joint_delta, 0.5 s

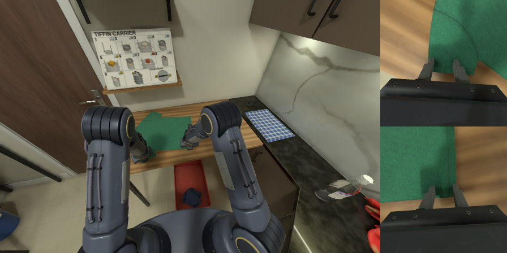R joints -31 57 -20 98 -51 15 69, 557 -64 17, 42 -2 -91, -5 -100 0, 37. L joints -29 51 -36 114 -72 6 104, 499 228 17, 37 20 -91, 47 -88 0, 40. Torso joints 548. Base. Head -7 46. Camera 52 -9 724, 69 -8 -72, -12 -99 0

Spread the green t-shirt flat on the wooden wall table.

R493508497496502497507488 L498507503494504502503485 B500500500
